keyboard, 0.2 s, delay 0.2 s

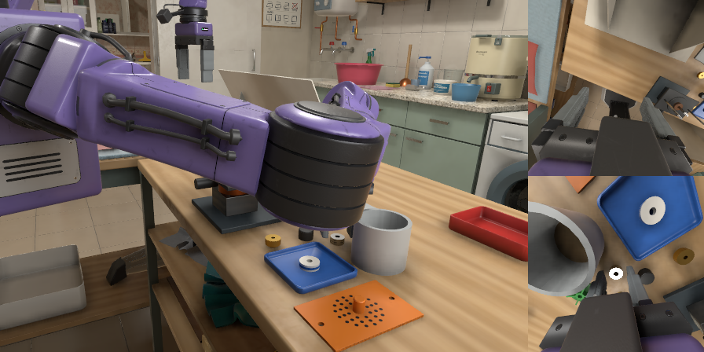R 139 301 634, 0 100 0, -100 0 -6, 38. L -170 69 1006, 0 100 0, 68 0 -74, 94. Base. Camera 328, 1 31 95, 100 -2 0

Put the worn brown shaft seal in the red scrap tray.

R> a21 r48 w14 q1
